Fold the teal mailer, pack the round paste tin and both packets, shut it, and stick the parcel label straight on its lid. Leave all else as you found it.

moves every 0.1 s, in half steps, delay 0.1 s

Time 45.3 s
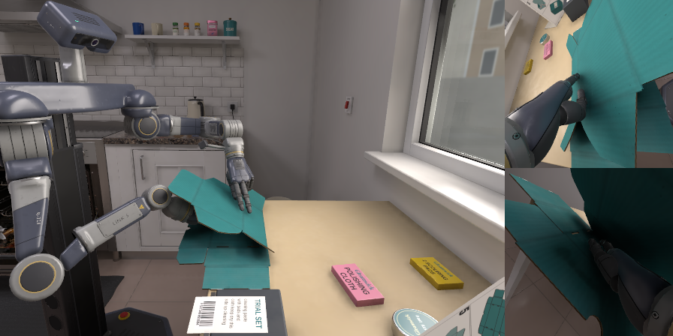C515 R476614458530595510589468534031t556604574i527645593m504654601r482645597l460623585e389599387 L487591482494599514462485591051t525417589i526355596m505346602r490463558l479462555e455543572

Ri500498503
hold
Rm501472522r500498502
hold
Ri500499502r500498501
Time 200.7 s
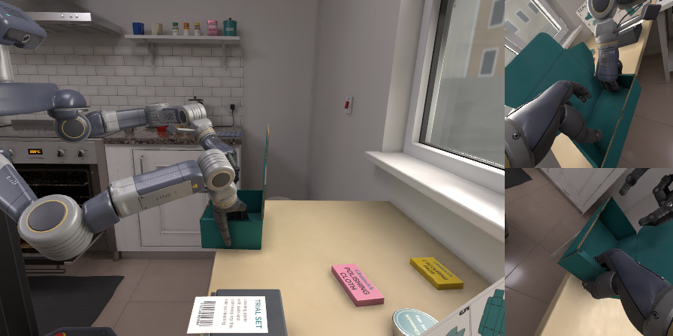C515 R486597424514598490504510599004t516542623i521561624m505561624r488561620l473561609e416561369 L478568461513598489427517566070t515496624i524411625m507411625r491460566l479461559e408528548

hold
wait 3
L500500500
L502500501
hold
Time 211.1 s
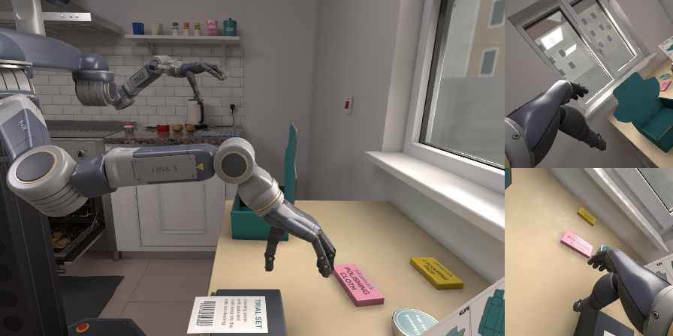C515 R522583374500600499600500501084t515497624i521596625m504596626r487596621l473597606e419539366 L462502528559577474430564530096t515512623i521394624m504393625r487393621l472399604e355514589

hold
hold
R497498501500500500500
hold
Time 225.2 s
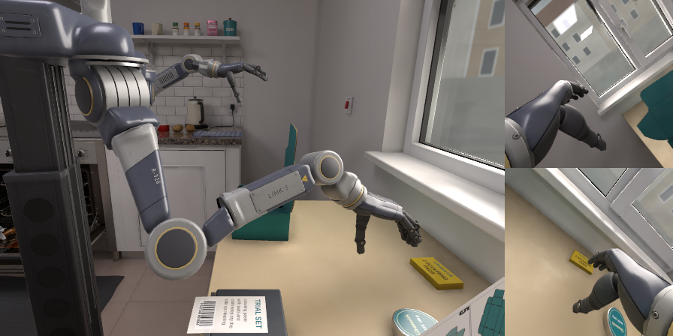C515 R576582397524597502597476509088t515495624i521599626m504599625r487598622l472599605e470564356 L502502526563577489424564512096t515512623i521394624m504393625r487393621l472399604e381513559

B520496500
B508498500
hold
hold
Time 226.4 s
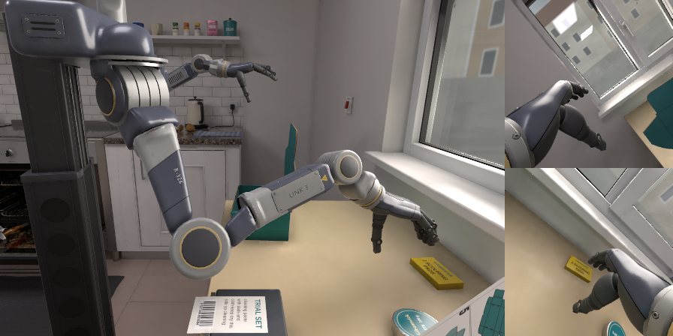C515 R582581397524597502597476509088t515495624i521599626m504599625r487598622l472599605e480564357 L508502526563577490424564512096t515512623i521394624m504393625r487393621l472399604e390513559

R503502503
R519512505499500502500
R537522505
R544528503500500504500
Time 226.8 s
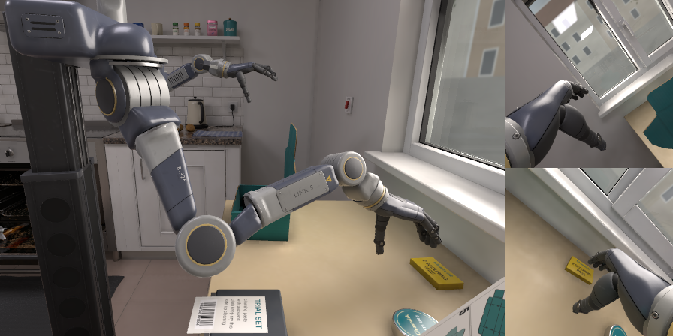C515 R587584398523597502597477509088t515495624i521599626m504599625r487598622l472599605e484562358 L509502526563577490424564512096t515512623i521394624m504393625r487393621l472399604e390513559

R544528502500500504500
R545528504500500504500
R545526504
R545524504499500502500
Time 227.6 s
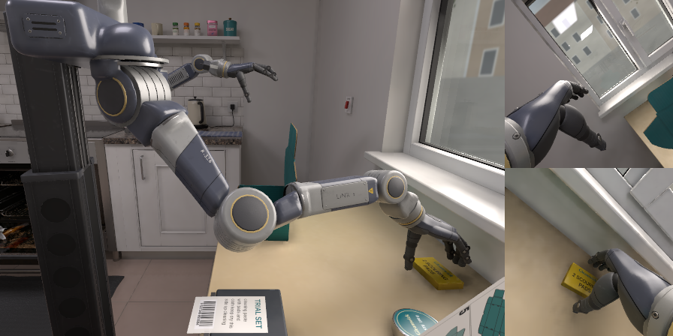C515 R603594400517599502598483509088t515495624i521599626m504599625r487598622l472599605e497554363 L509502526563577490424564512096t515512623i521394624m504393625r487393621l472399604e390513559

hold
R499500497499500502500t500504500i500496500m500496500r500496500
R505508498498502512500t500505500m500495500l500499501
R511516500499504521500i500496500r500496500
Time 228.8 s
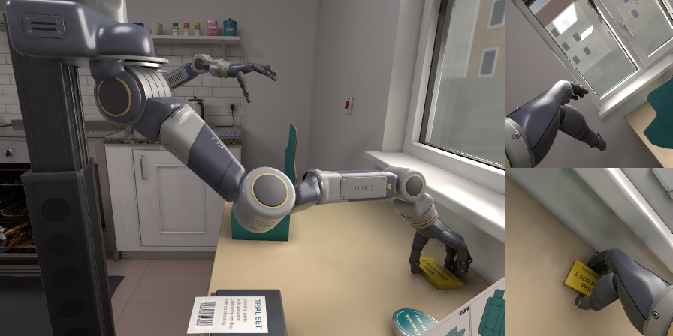C515 R605599399500600500600500507063t515507625i521586626m504584626r487585622l473583611e505547369 L509502526563577490424564512096t515512623i521394624m504393625r487393621l472399604e390513559

Rt500504500i500496500m500495500r500495500l499503498
Rt500504500i500496500m500495500r500495500l499504498
Rt500499500i500495500m500499500r500499500l499508498
Ri500495500
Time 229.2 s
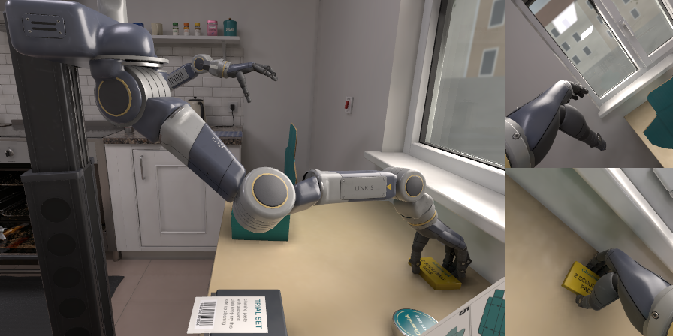C515 R605599399500600500600500507056t516509625i521581626m504580626r487580622l473583611e505547369 L509502526563577489424564512096t515512623i521394624m504393625r487393621l472399604e390513559

Ri500495500m500501500
Rt500510499i500497499m500497499r500499500
Rt501527496i500490498m500493498r500497499
Rt503541490i499482496m500489497r501495499l500499500
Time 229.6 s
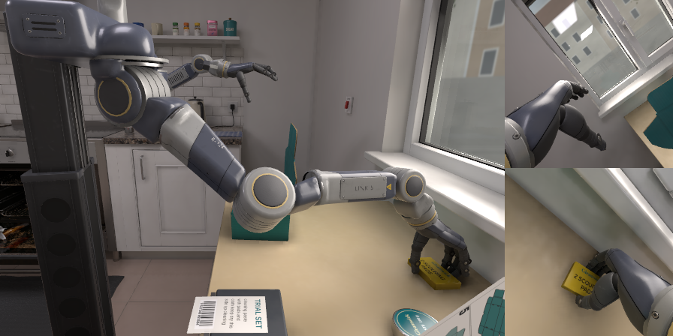C515 R605599399500600500600500507054t515510624i521579625m504579625r487580622l472590609e505547369 L509502526563577489424564512096t515512623i521394624m504393625r487393621l472399604e390513559

Rt503541489i499478495m500488497r501494499l500498501
Rt503541489i499476495m500485497
Rl500498501
R496498499m501486497r500494499l500499500
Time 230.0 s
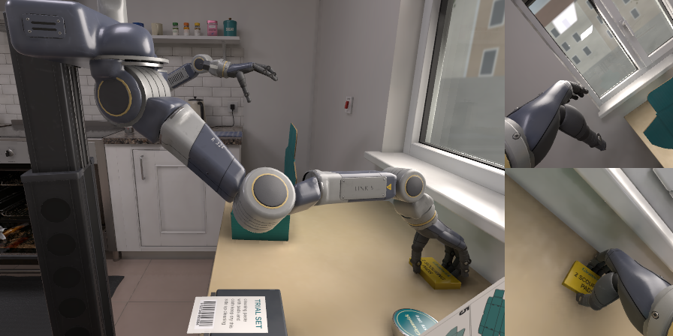C515 R605599399500600500600500507051t517513624i520578625m503578625r488578621l472588609e505547369 L509502526563577490424564512096t515512623i521394624m504393625r487393621l472399604e390513559

R490488498t501541488e498496489
R480476497
R460466493501500496500
R436460493502500494500
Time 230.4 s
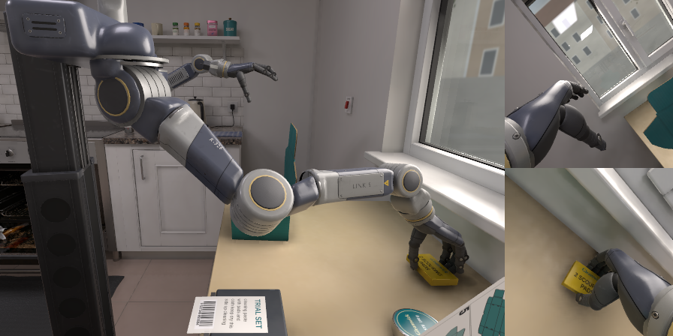C515 R600595399501600500600499507051t517512624i520578625m504578625r487578621l473584611e502549364 L509502526563577489424564512096t515512623i521394624m504393625r487393621l472399604e390513559

R418452491500500494500
R414448491500500494500
R442464495
R477486498
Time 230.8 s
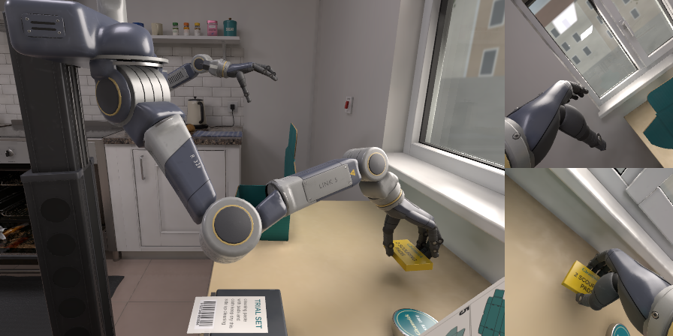C515 R585586398506600500600494507050t517512624i520578625m504578625r487578621l473584611e492556358 L508502526563577489424564513096t515512623i521394624m504393625r487393621l472399604e390513559

hold
Rt500541488l499504499
hold
hold
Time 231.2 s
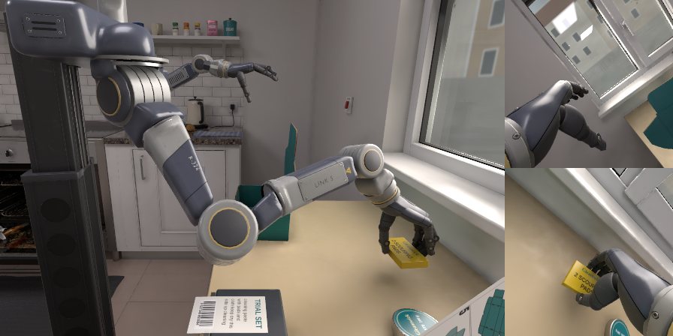C515 R585585398505600500600495507051t517512624i520578625m504578625r487578621l473585610e490557357 L509502526563577489424564512096t515512623i521394624m504393625r487393621l472399604e390513559

B498502496
B493508484
B485518466
B479527450
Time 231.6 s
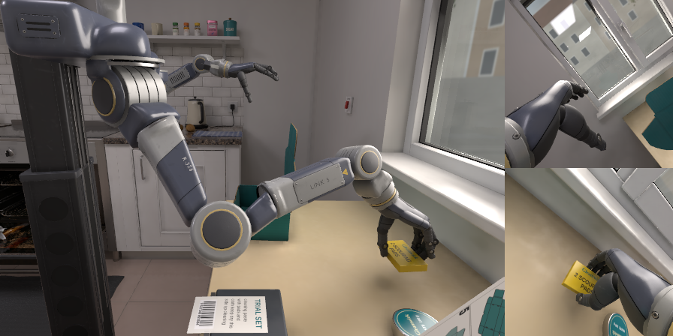C515 R579586391505600500600495502051t516512624i520578625m504578625r487578621l472587610e482557356 L510502523562577486425564517096t515512623i521394624m504393625r487393621l472399604e392513563

Rt499541488i500477495 B475532442
B474532441
B477528447
B483521459
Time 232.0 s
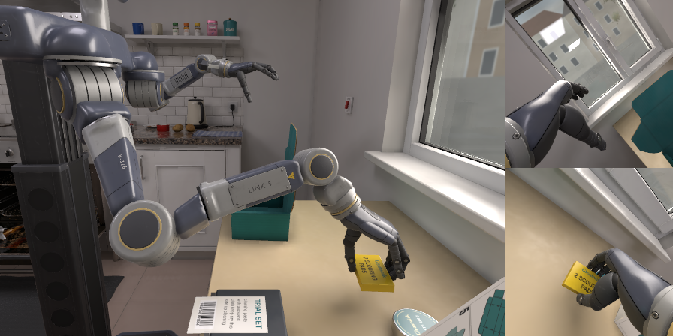C515 R554585375506600499599494485051t515512624i521578625m504578625r487578621l472587610e454557356 L508502517560576476429565529096t515512623i521394624m504393625r487393621l472399604e401513575

B491512477
R504504495
hold
hold
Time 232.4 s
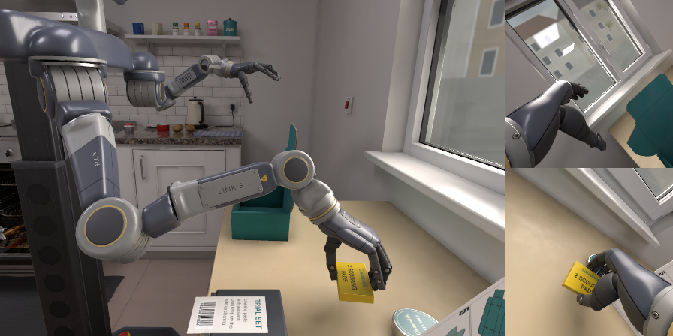C515 R550585372505600499598495481051t515512624i521578625m504578625r487578621l472587610e448557357 L510502515558577473430564532096t515512623i521394624m504393625r487393621l472399604e404513578

hold
hold
hold
hold
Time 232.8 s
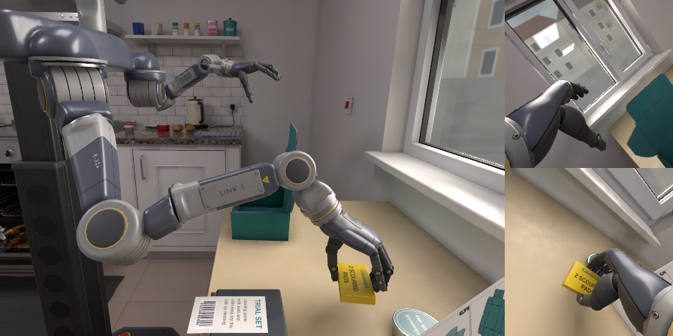C515 R549585371505600499598495481051t515512624i521578625m504578625r487578621l472587610e448557356 L510502515559577473430564532096t515512623i521394624m504393625r487393621l472399604e404513578

hold
hold
hold
R469488520500484500500
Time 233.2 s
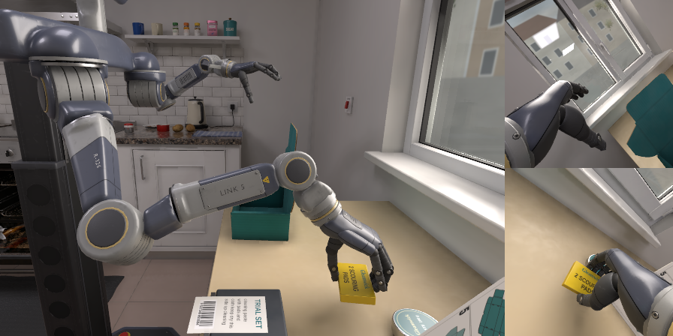C515 R550585371505600499598495481051t515512624i521578625m504578625r487578621l472587610e448557356 L510502515558577473430564532096t515512623i521394624m504393625r487393621l472399604e404513578

R442478540500468500500
R434476546499462502500
R434476546499462502500
R434476546499462502500e469508491
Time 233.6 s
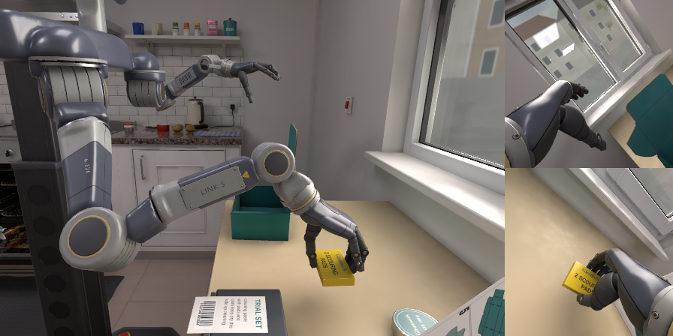C515 R539581380505600500600495503051t515512624i521578625m504578625r487578621l472587610e442560356 L510502515558577473430564532096t515512623i521394624m504393625r487393621l472399604e404513578

R433478548499462502500e472504489
R433478548499462502500t502541488i500477495r500495500
R433476548499462502500
R434476546499460502500
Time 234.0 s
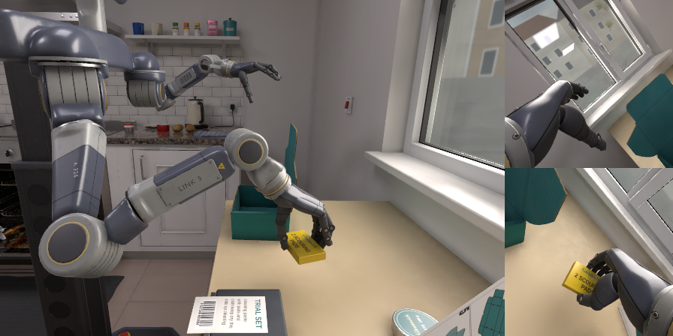C515 R525576390505600500595496531051t515513624i521578625m504578625r487579622l472587610e435562354 L510502515558577473430564532096t515512623i521394624m504393625r487393621l472399604e404513578

R434478546499460502500
R435478548499462504500
R436478551499462504500
R441480555501462503500e507490492
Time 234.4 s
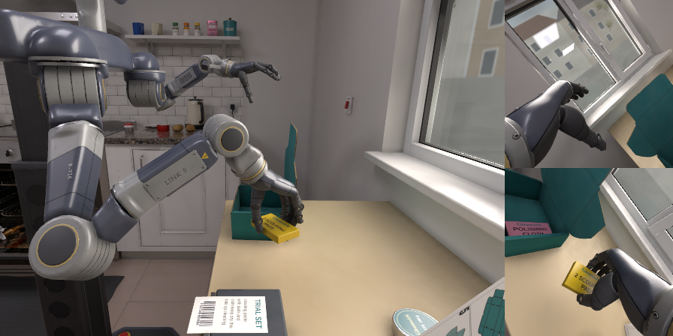C515 R510571402503600500580497560051t515513624i521578625m504578625r487579622l472587610e432562354 L510502515558577473430564532096t515512623i521394624m504393625r487393621l472399604e404513578

R447482561501462503500
R460486568499462502500
R469490576499462502500
R483494579499462502500
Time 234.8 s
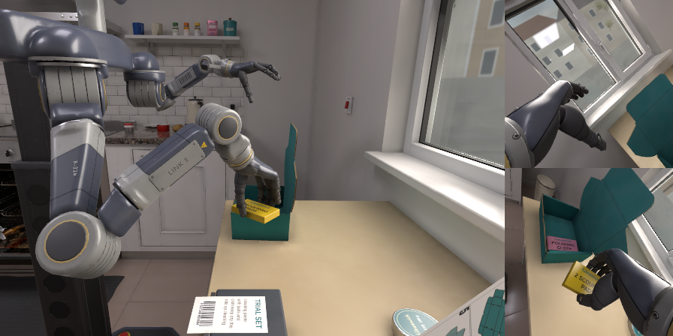C515 R501568415502600500562498578051t515513624i521578625m504578625r487579622l472587610e435561353 L510502515558577473430564532096t515512623i521394624m504393625r487393621l472399604e404513578

R494498579499462502500
R504504581500462500500
R513506580502462501500e567474525
R517506579502464501500e569470532
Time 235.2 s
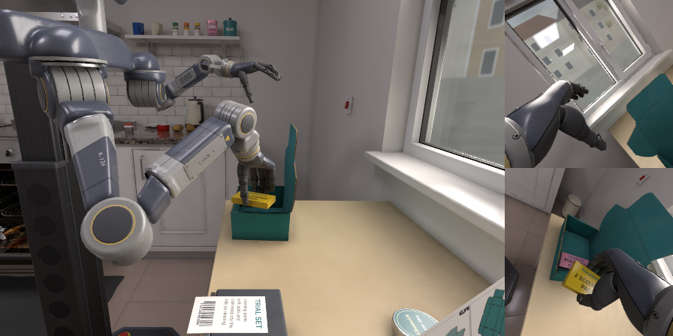C515 R501568433501600500537500593051t515513624i521578625m504578625r487579622l472587610e449557356 L510502515558577473430564532096t515512623i521394624m504393625r487393621l472399604e404513578

R518510577500466500500e566472542
R516516577500474500500
R515526570500482500500
R510550542501486498500
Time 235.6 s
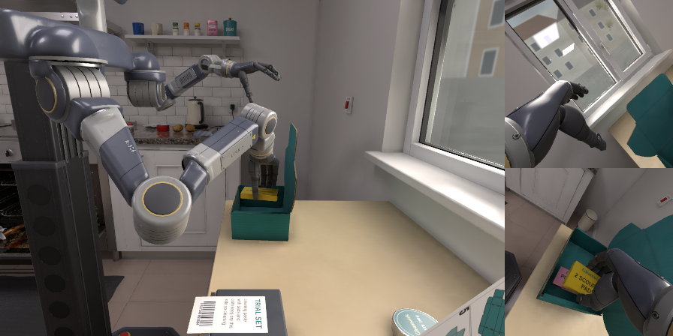C515 R506572450500600500515500599051t515513624i521578625m504578625r487579622l472587610e463551365 L510502515558577473430564532096t515512623i521394624m504393625r487393621l472399604e404513578

R503572514503488499500
R500582500502490501500
R499580497500490500500e479524505
R497560497t503541488r501494499e486516503
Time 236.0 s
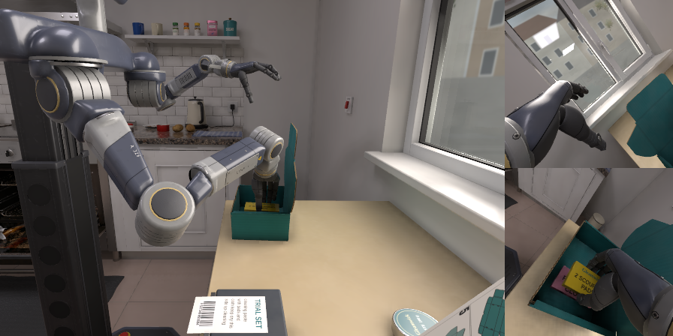C515 R507589454500600500505500600051t515513624i521578625m504578625r487579622l472587610e462556370 L510502515558577473430564532096t515512623i521394624m504393625r487393621l472399604e404513578

R497536497e489510500
R499516497
hold
hold
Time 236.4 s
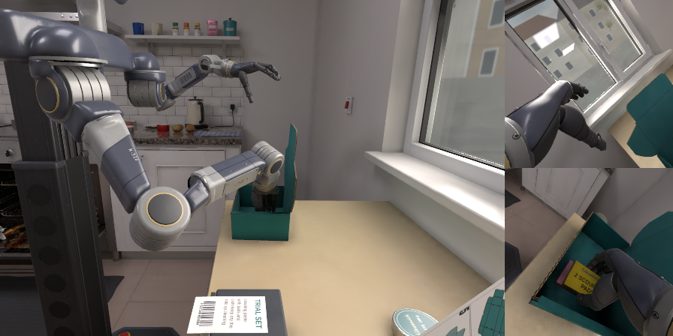C515 R507594454500600500504500600051t516512624i521578625m504578625r488578622l472587610e460557370 L510502515559577473430564532096t515512623i521394624m504393625r487393621l472399604e404513578

R498500499
Rt501532493i500482497m500490498r500496499
Rt500511499i500494499m500496499r500499500l500501500
Rt500499500i500501500m500501500r500501500
Rt500498500i500502500m500502500r500502500l500502499
Rt500498500i500503500m500503500r500503500l500503499
R499498497t500497500i500504500m500504500r500504500l500504499
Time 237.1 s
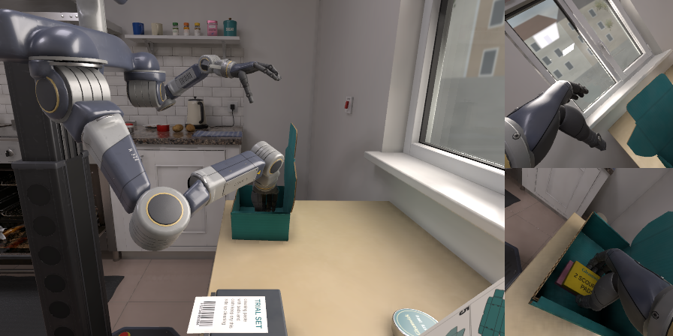C515 R507594454500600500504500600056t516509624i521580625m504580625r488580622l472588610e460557370 L510502515558577473430564532096t515512623i521394624m504393625r487393621l472399604e404513578

Rt499490499i500511500m500511500r500511500l500510496
Rt499485499i500518500m500518500r500516500l500513494
Rt500481499i500521499m500521500r500518500
Rt500488499r500512500
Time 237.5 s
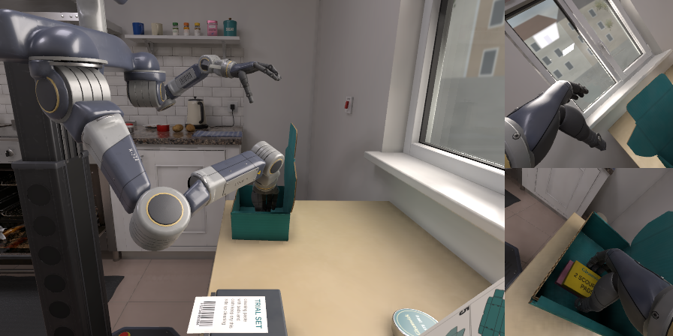C515 R507594454500600500504500600077t515500624i521592626m504592626r488591622l473597606e460557370 L510502515558577473430564532096t515512623i521394624m504393625r487393621l472399604e404513578

Rr500508500l499503499
Rt500498500r500505500
Rt500498500
hold
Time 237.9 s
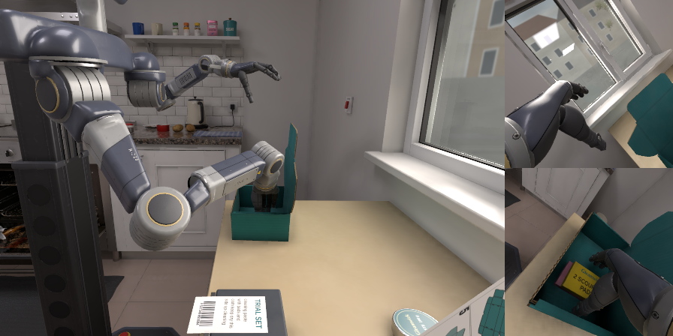C515 R507594454500600500504500600096t515489623i521606624m504606626r487606622l472603603e460557370 L510502515558577473430564532096t515512623i521394624m504393625r487393621l472399604e404513578

hold
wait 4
Rt499499500
hold
hold
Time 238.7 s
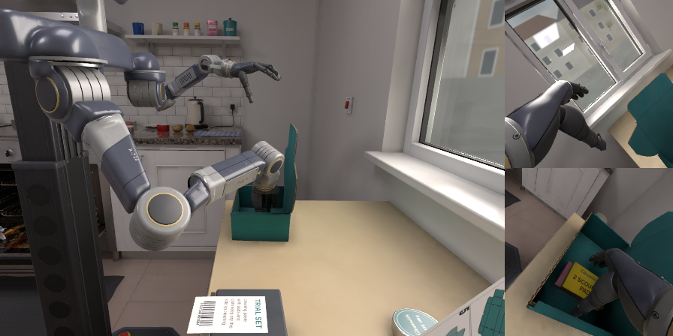C515 R507594454500600500504500600096t515488623i521606624m504606626r487607622l472603603e460557370 L510502515558577473430564532096t515512623i521394624m504393625r487393621l472399604e404513578

hold
Rt501500500
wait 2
R498490499
R498452499
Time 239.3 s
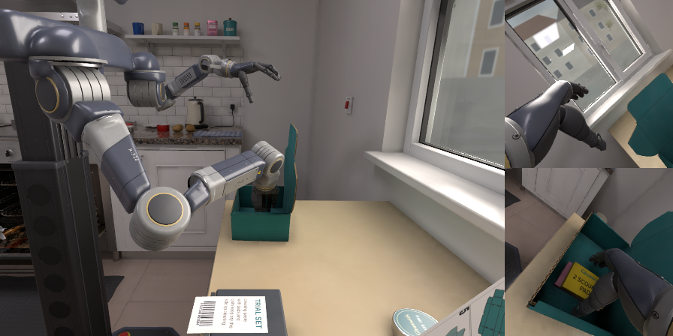C515 R507594454500600500504500600096t515488623i521606624m504606626r487607622l472603603e460557370 L510502515558577473430564532096t515512623i521394624m504393625r487393621l472399604e404513578

R497414497
R496400492
R493406485500498500500e528462487
R481430459l500501499e503476469
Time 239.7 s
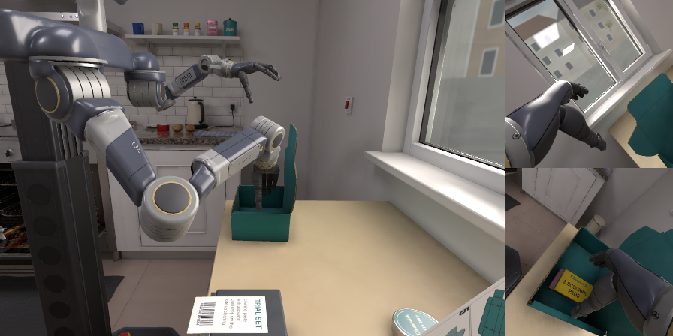C515 R507576453500600500504500600096t515488623i521606624m504606626r487607622l472603603e465552369 L510502515558577473430564532096t515512623i521394624m504393625r487393621l472399604e404513578

R471456429500502500500e473496453
R466472413502512501500e450512445
R468478409501522503500
R475482407499530502500
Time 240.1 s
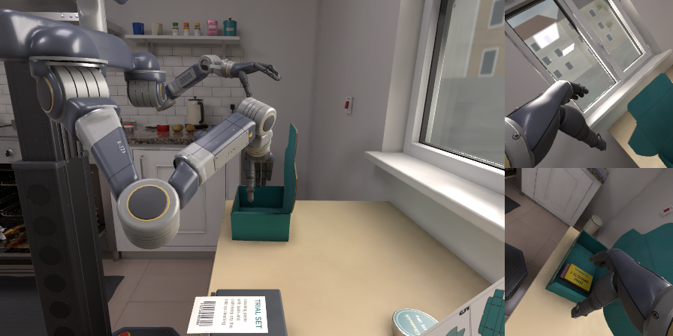C515 R501567438501600501510499600096t515488623i521606624m504606626r487607622l473601604e460550360 L510502515558577473430564532096t515512623i521394624m504393625r487393621l472399604e404513578

R484486406497534501500
R496490407499534502500
R510492405500536500500
R524496407500536500500e454500474
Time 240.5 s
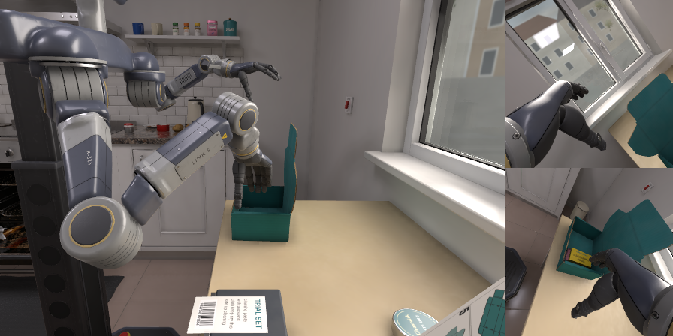C515 R498564418500600501534499594096t516488623i521606624m504606626r487607622l473601604e445555352 L510502515558577473430564532096t515512623i521394624m504393625r487393621l472399604e404513578

R536498411500534500500
R545500414497536501500
R548502418497536501500
R551504421500536500500
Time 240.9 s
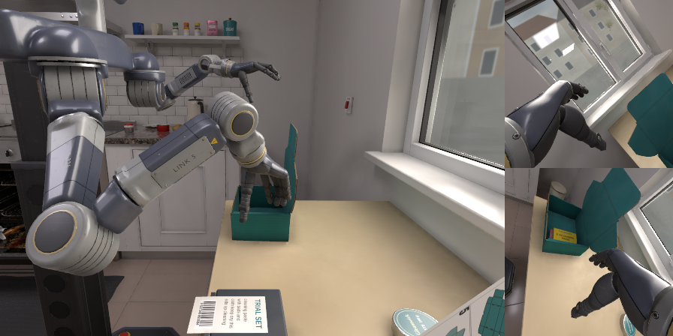C515 R507564399500600500559500581096t516488623i521606624m504606626r487607622l473601604e437555347 L510502515558577473430564532096t515512623i521394624m504393625r487393621l472399604e404513578

R553504422501536498500
R559508428498534499500
R567512435498534499500e516482491
R574516444498536499500e524482494
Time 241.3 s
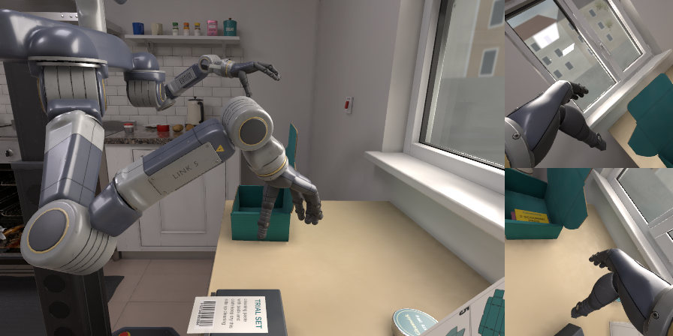C515 R521566381499600500580500560096t516488623i521606624m504606626r487607622l473601604e438552345 L510502515559577473430564532096t515512623i521394624m504393625r487393621l472399604e404513578

R578518450499536497500e530484500
R580520457501536498500
R582522463501536498500
R584522465498534499500
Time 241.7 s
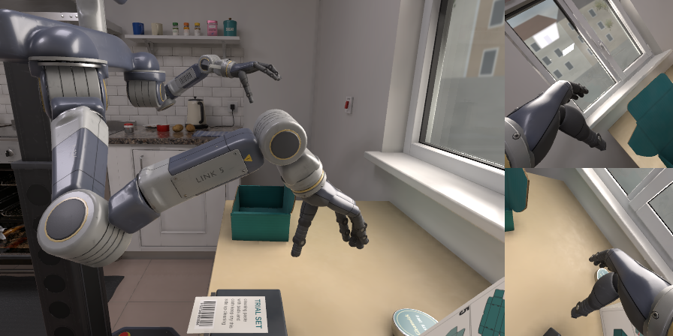C515 R537570371499600501592500539096t516488623i521606624m504606626r487607622l473601604e443550346 L510502515558577473430564532096t515512623i521394624m504393625r487393621l472399604e404513578

R585522466498534499500
R585522466499536497500
R584524465499536497500
R584524465499528497500e559462526
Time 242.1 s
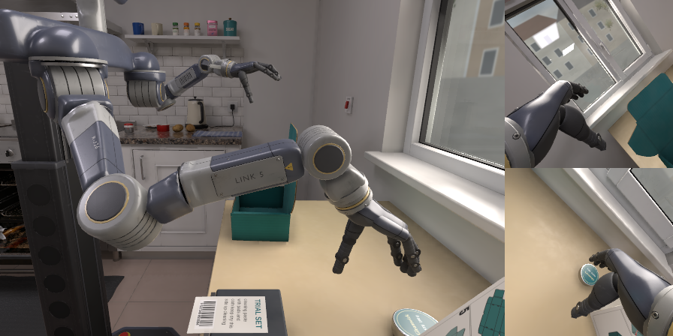C515 R555575363499600501599501514096t516488623i521606624m504606626r487607622l472601604e454545349 L510502515558577473430564532096t515512623i521394624m504393625r487393621l472399604e404513578

R582526469499520497500
R562544476
R540560485499504497500
R518544492
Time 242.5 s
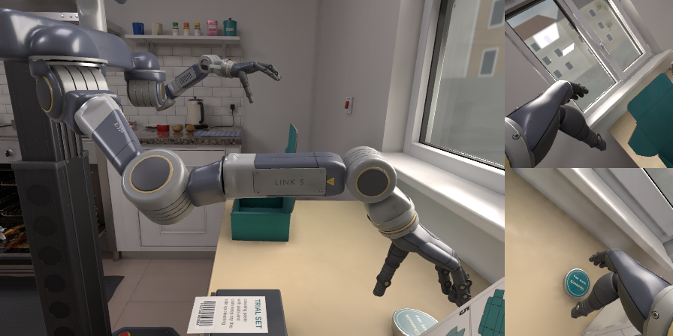C515 R571584356499600501600501501096t516488623i521606624m504606626r487607622l472602604e467537356 L510502515558577473430564532096t515512623i521394624m504393625r487393621l472399604e404513578

hold
hold
hold
hold
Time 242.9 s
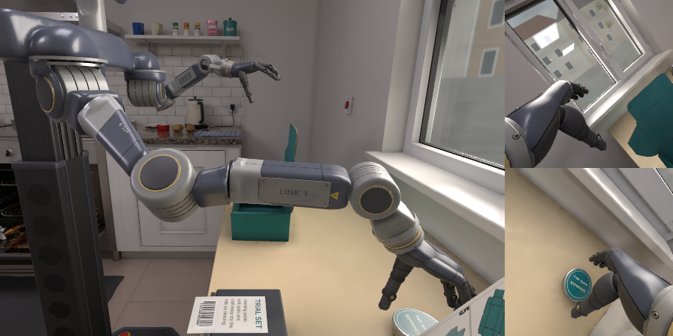C515 R572588356500600500600500501096t516488623i521606624m504606626r487607622l472602604e468538359 L510502515559577473430564532096t515512623i521394624m504393625r487393621l472399604e404513578

hold
hold
hold
hold
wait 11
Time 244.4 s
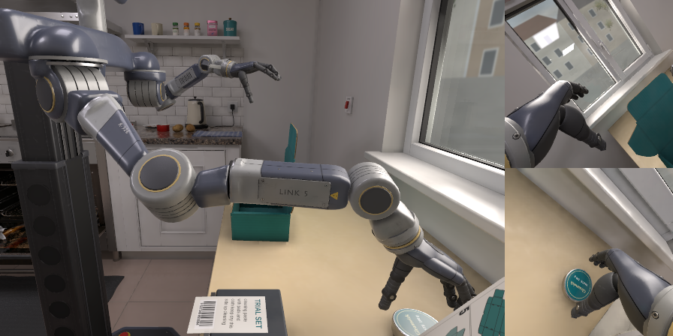C515 R572588356500600500600500501096t516488623i521606624m504606626r487607622l472603603e468538359 L510502515558577473430564532096t515512623i521394624m504393625r487393621l472399604e404513578

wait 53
R498520499t499508502i500494502m500497500r500497500l500497502
R498542499t499510502i500491502m500495500r500495500l500496502
R496550500i500492501l500496502
R496544500t500505500m500496500r500496500l500495502
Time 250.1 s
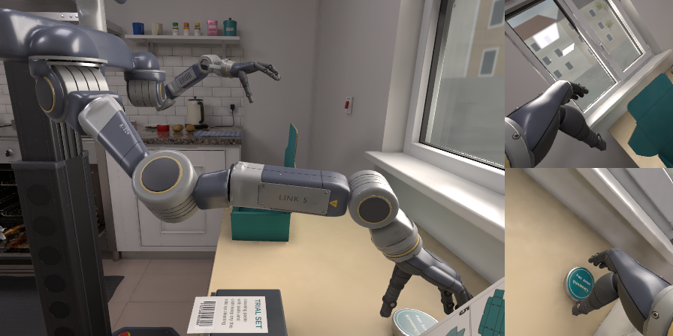C515 R572592356500600500600500501093t515494624i521601626m504603626r487604622l472600605e469539360 L510502515558577473430564532096t515512623i521394624m504393625r487393621l472399604e404513578

R496528500i500498500m500496500r500496500l500495502
Rt500502500i500496500m500496500r500496500l500495502
R498498499t500504500m500495500r500496500l499494501
Rm500495500r500496500l499496500
